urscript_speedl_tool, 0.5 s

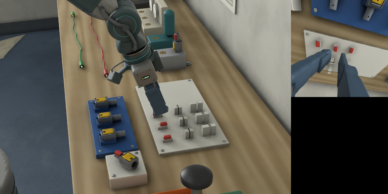R 4 608 984, 29 95 12, -16 -7 98, 22. Base. Camera 681, -2 51 86, 100 5 0

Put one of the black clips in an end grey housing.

speedl(in_tool([-0.107, -0.098, 0.058, -0.04, -0.31, -0.01]), a=5)
rq_move(193)
set_base([0.000, 0.000, 0.000])
